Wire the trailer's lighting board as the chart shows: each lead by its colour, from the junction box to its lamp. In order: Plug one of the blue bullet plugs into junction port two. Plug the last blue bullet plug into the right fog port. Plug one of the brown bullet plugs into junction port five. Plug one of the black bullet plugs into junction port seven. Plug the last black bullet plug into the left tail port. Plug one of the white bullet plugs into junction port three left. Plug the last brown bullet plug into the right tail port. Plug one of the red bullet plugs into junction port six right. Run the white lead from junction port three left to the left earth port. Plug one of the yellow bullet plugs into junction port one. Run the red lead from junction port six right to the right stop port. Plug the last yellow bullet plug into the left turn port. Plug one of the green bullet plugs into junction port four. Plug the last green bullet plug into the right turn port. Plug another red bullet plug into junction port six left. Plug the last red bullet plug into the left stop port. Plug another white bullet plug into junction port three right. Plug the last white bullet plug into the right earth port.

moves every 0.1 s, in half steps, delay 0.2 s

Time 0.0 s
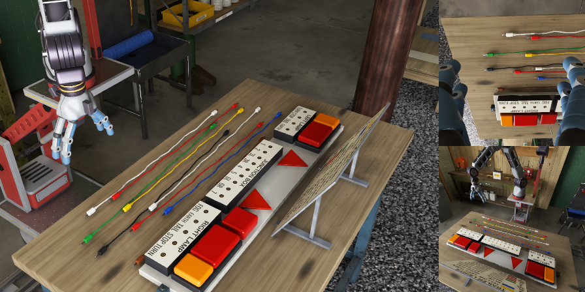C537 R417673486500600500556500583126t518426647i518574647m482574647r482426647e390557559

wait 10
R500498500t500504500i500496500m500496500r500504500
R500496500t500507500i500493500m500493500r500507500
Rt500510500i500491500m500491500r500509500
Rt500510500i500490500m500490500r500510500
Rt500508500i500490500m500490500r500510500
Rt500506500i500489500m500489500r500511500
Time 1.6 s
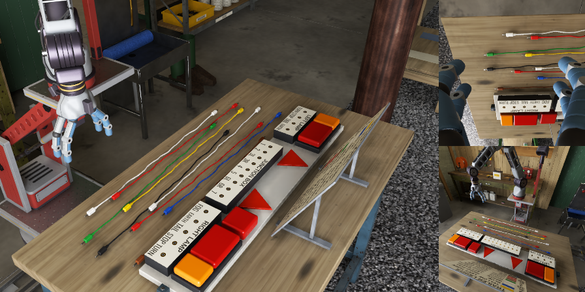C537 R417672486500600500556500583117t518434647i518566647m482566647r482434647e390557559

Rt500505500i500489500m500489500r500511500
Rt500506500i500489500m500489500r500511500 B500505500
Rt500507500i500489498m500489498r500511498 B500515500
Rt500507500i500489493m500489493r500511493 B500525499
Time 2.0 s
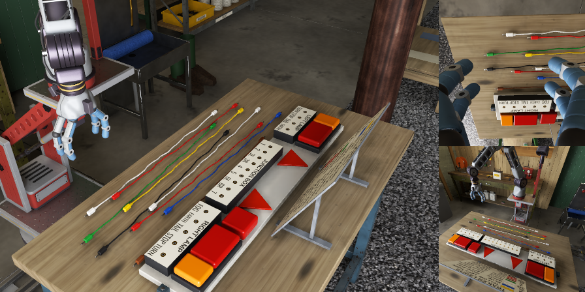C537 R417672486500600500556500583094t518443647i518553647m482553647r482447647e390557559

Rt500508500i500489489m500489489r500511489 B500524499
Rt500508496i500490486m500490486r500510486 B500513500
Rt500509493i500491490m500491490r500509490
Rt500509490i500491495m500491495r500509495
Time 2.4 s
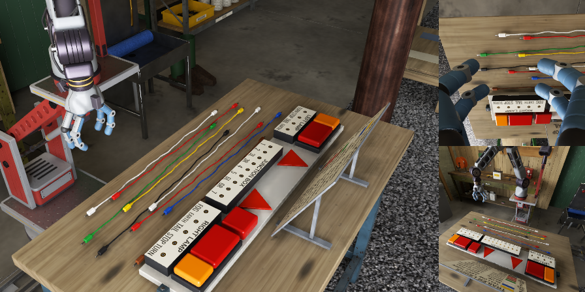C537 R421672493500600500556500583070t518452647i518538641m482538641r482462641e394557566

Rt500509488i500490498m500490498r500510498
Rt500509491i500489500m500489500r500511500
Rt500509495i500495500m500495500r500505500
Rt500507498i500495500m500495500r500505500
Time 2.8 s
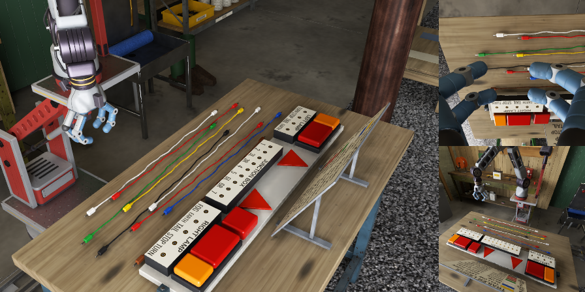C537 R421672493500600500556500583046t518465636i518526631m482526631r482474631e395557566

Rt500506499i500496500m500496500r500504500
Rt500505500
Rt500506500
Rt500506500
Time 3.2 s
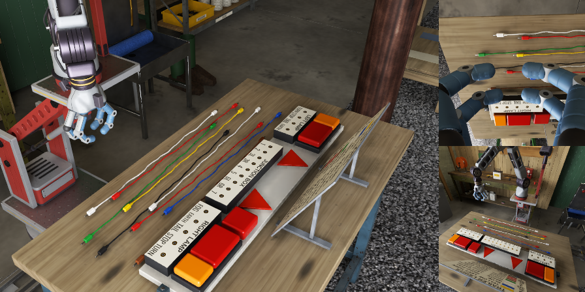C537 R421673493500600500556500583028t518475631i518519631m482519631r482481631e395557566

Rt500505500 E502503
Rt500501499i500497499m500497499r500503499 E509514
Rt500501499i500496498m500496498r500504498 E516527
E518530
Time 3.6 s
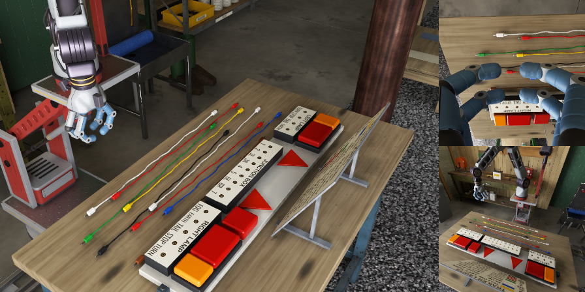C537 R421672493500600500556500583019t518482631i518517631m482517631r482483631e395557566

hold
Rt500501500
hold
hold
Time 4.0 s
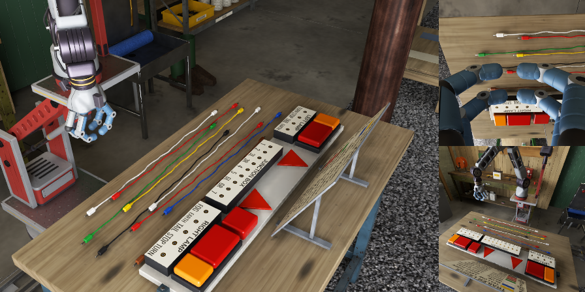C537 R421672493500600500556500583015t518482630i518513629m482513629r482487629e395557566

Rt500501500
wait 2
Rm500491502r500509502
hold
Rm500494503r500506503
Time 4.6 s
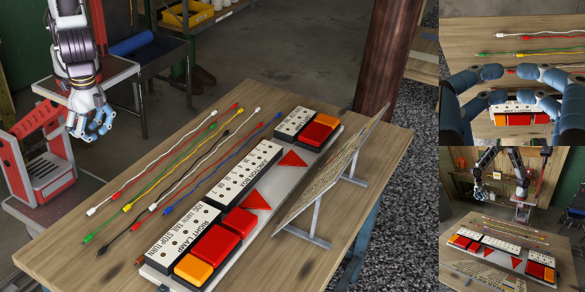C537 R421672493500600500556500583013t518484630i518513629m482513629r482487629e395557566

Rm500500504r500500504
Rm500502505r500498505
Rm500502505r500498505
Rm500503505r500497505
Rm500504505r500496505
Rm500505505r500495505
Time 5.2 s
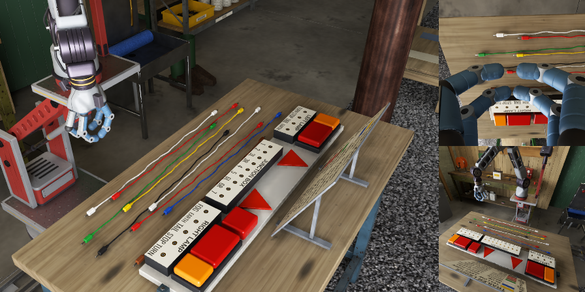C537 R421672493500600500556500583013t518484630i518513629m482509638r482491638e395557566

Rm500505505r500495505
Rm500506504r500494504
Rm500505503r500495503
Rm500503502r500497502
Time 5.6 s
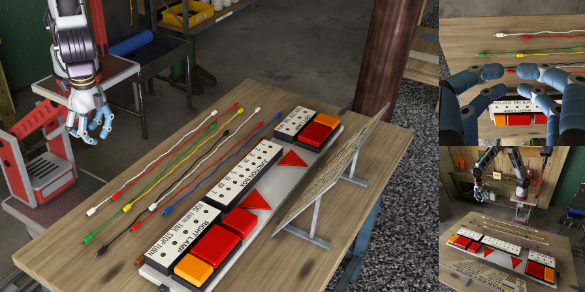C537 R421672493500600500556500583013t518484630i518513629m482516644r482484644e395557566

hold
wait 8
Rt500498500i500505501m500521495r500479495
Rt500498501i500505502m500517491r500483491
Rm500510487r500490487
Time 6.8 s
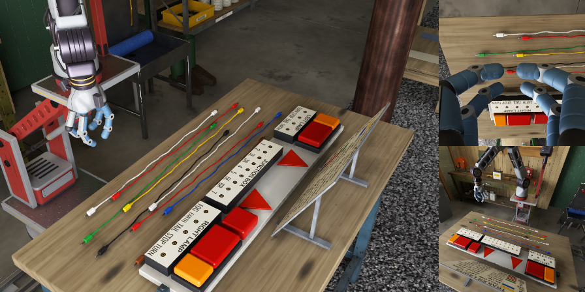C537 R421672493500600500556500583013t518484630i518513629m482520646r482480646e395557566

Rm500498488r500502488
Rm500493493r500507493
Rm500491497r500509497
Rm500491499r500509499
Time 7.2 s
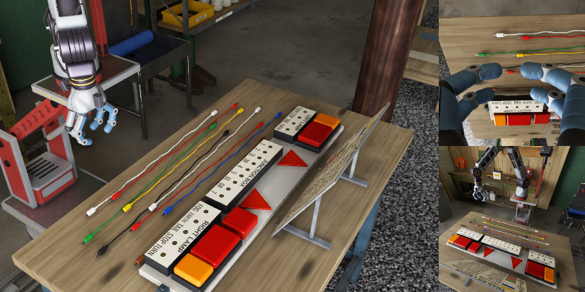C537 R421672493500600500556500583020t518482631i518518631m482531632r482469632e395557566

Rm500494500r500506500
Rm500494500r500506500
Rt500499499i500497499m500497499r500503499
Rt500503497i500491496m500491496r500509496
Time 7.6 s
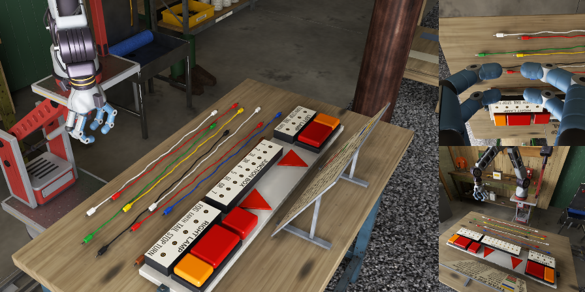C537 R421672493500600500556500583020t518482631i518518631m482522631r482478631e395557566

Rt500498500i500500499m500499500r500501500
Rt500500501i500503501
hold
hold
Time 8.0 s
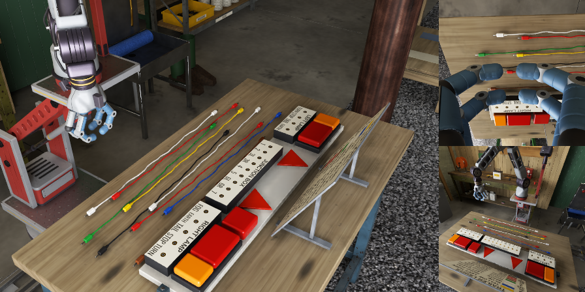C537 R421672493500600500556500583016t518482630i518514629m482516630r482484630e395557566

Rm500491503r500509503
Rm500491503r500509503
Rm500491503r500509503
Rm500496503r500504503
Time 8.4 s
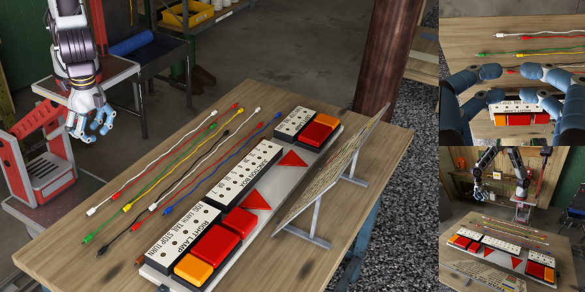C537 R421672493500600500556500583019t518482631i518518631m482515633r482485633e395557566

Rm500499504r500501504
Rm500502505r500498505
Rm500503505r500497505
Rm500504505r500496505
Rm500505505r500495505
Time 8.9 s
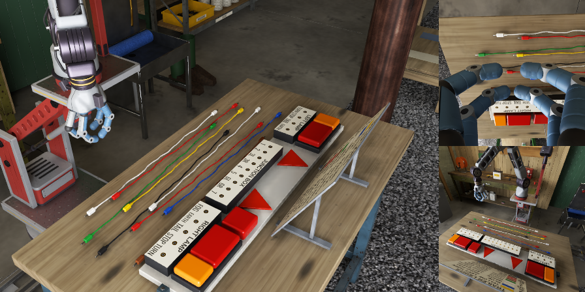C537 R421672493500600500556500583019t518482631i518518631m482511640r482489640e395557566

Rm500506504r500494504
Rm500505504r500495504
hold
hold
B500506500
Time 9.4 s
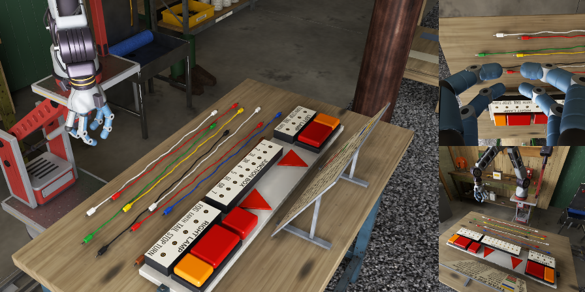C537 R421672493500600500556500583019t518482631i518518631m482518645r482482645e395557566

B500515499
B500518499
B500512499
hold
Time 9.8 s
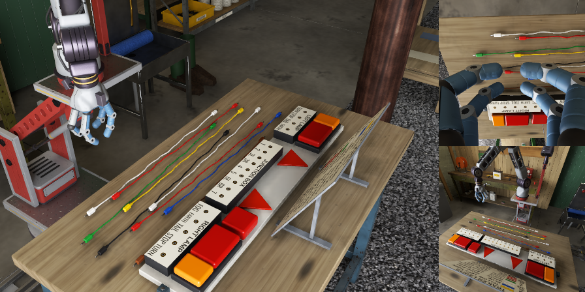C537 R423672496500600500556500583019t518482631i518518631m482519647r482480647e396557568

hold
hold
hold
hold
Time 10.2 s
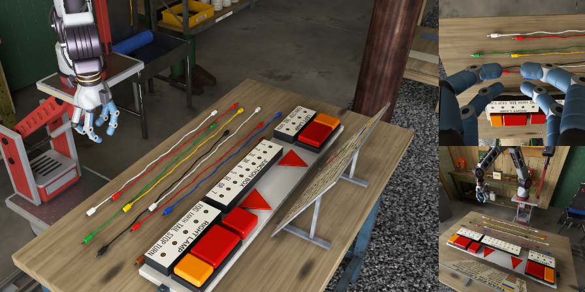C537 R424672497500600500556500583019t518482631i518518631m482519647r482481647e398557571

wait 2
Re501502504
R499498501
Re503508509
Re503510511
Re506516511
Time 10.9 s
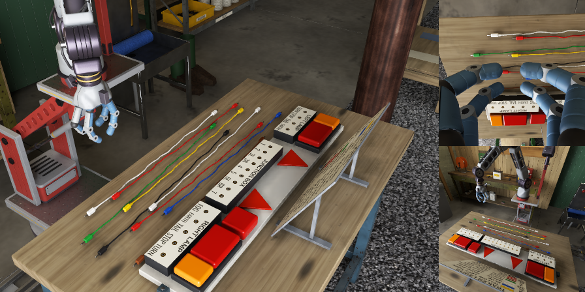C537 R424673497500600500556500583019t518482631i518518631m482519647r482481647e398557571

Re504516513
Re506520514
Re506522517
R500498500e507526518
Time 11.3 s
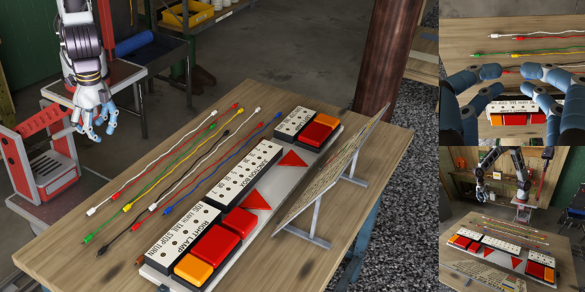C537 R424672497500600500556500583019t518482631i518518631m482519647r482481647e398560573

Re507528518
Re507530518
Re507530518
Re506532517
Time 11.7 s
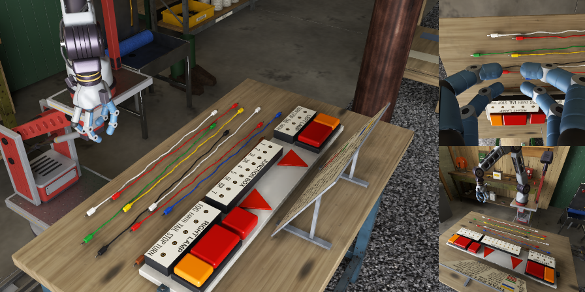C537 R424672497500600500556500583019t518482631i518518631m482519647r482481647e400565577

Re507534516
Re507534516
Re507534516
Re506534514
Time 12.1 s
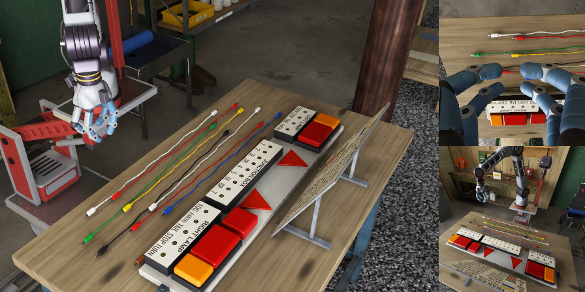C537 R424672497500600500556500583019t518482631i518518631m482519647r482481647e401571581

Re507536513
Re507538513
R501502499e507540513
Re506538511
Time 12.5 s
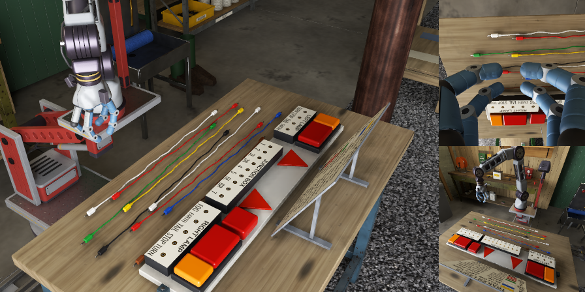C537 R424672497500600500556500583019t518482631i518518631m482519647r482481647e402578584

Re506530509
Re503524506
Re503520506
hold
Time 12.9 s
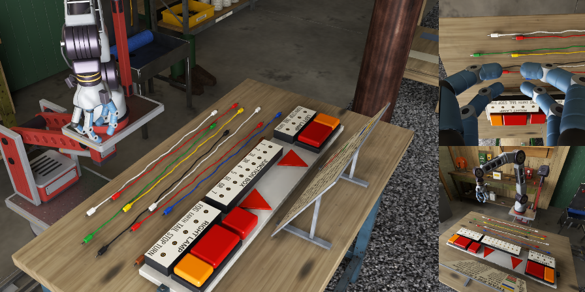C537 R424672497500600500556500583019t518482631i518518631m482519647r482481647e403586586

Re501510501
R500502500
hold
hold
